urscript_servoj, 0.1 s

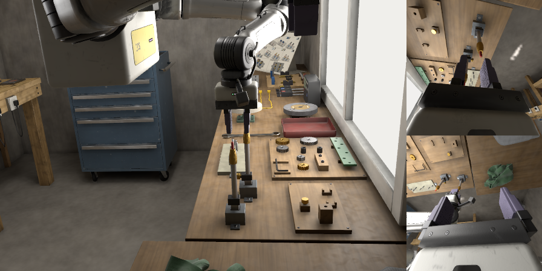R joints 101 41 -84 119 104 -98 80, 424 -146 488, 0 0 -100, 0 -100 0, 94. L joints 84 12 -107 126 75 -80 -156, 295 -14 255, 0 2 -100, -100 4 0, 30. Torso joints 670. Camera 327 -931 555, -12 94 -33, 99 10 -7
servoj([1.7637, 0.7171, -1.4579, 2.0817, 1.8161, -1.7056, 1.3906]) # right
rq_move(0) # right
servoj([1.4654, 0.2013, -1.8717, 2.1921, 1.3023, -1.3904, -2.7233]) # left
rq_move(174) # left
set_torso([0.670])

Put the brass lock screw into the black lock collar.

servoj([1.4694, 0.2151, -1.8697, 2.0842, 1.3314, -1.3974, -2.7283]) # left
rq_move(163) # left
